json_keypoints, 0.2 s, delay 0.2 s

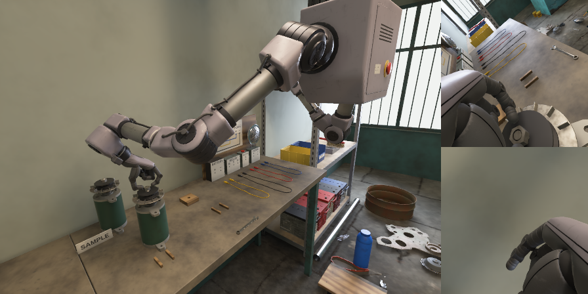R 544 -221 483, 71 28 -64, 60 25 76, 22, tips 15 21 124, 23 72 125, 5 44 74, -11 40 66, -27 37 60. L 438 507 214, 1 0 -100, 1 100 0, 14, tips 16 -26 108, 23 -65 110, 5 -44 66, -12 -42 58, -28 -40 53. Base. Camera -262 751 556, 73 -62 -29, -66 -75 -6
{"right": {"points": [458.4, -254.8, 560.7, 531.2, -226.0, 467.4, 556.1, -215.7, 499.4], "thumb": [15.2, 21.0, 124.3], "index": [22.7, 71.8, 125.5], "middle": [5.0, 43.7, 74.1], "ring": [-11.3, 39.8, 65.6], "little": [-27.0, 37.5, 59.6]}, "left": {"points": [437.2, 507.8, 334.0, 438.1, 524.1, 213.9, 437.6, 490.5, 214.0], "thumb": [15.9, -25.8, 108.3], "index": [22.5, -65.2, 109.7], "middle": [5.0, -43.5, 66.2], "ring": [-11.6, -41.8, 58.2], "little": [-27.6, -39.7, 53.3]}, "base": [0.0, 0.0, 0.000]}

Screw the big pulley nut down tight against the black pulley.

{"right": {"points": [458.2, -254.7, 560.5, 531.0, -225.9, 467.2, 555.9, -215.6, 499.2], "thumb": [15.3, 21.0, 124.3], "index": [22.4, 71.9, 125.5], "middle": [5.0, 43.8, 74.0], "ring": [-11.5, 40.1, 65.0], "little": [-27.0, 37.5, 59.7]}, "left": {"points": [437.4, 512.2, 332.2, 425.0, 524.3, 212.3, 448.9, 501.0, 212.1], "thumb": [15.9, -25.9, 108.3], "index": [23.2, -65.6, 109.7], "middle": [5.0, -43.6, 73.4], "ring": [-11.5, -40.4, 65.5], "little": [-27.5, -38.5, 58.5]}, "base": [-0.1, 0.1, 0.000]}
